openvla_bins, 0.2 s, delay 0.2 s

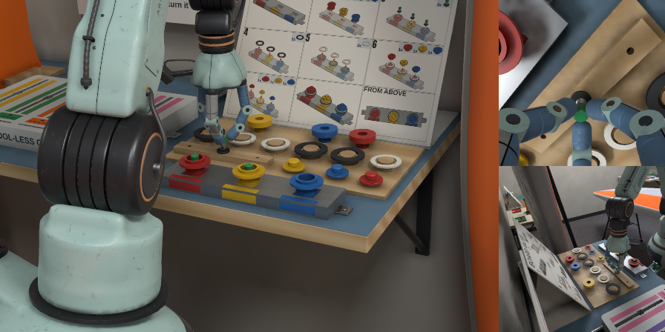R -47 -57 1430, 4 91 41, 28 -40 87, 11, tips 0 -14 147, 11 7 147, -13 7 147. Camera 1431, -4 -91 -41

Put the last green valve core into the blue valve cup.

128 124 126 128 128 128 0 128 132 126 123 125 125 133 125 125
